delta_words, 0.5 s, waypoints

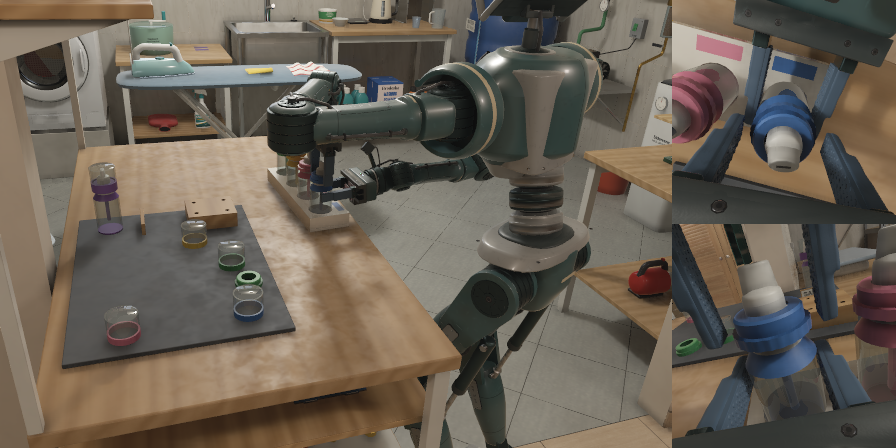R -16 558 1310, -92 8 -37, -37 1 93, 53. L -16 514 1310, 0 100 0, 41 0 -91, 67. Base. Camera 639, 2 44 90, 100 -3 0

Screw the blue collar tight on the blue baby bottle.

R right 0 tipaway 0 close 8 L up 1 ccw 64 B500500500
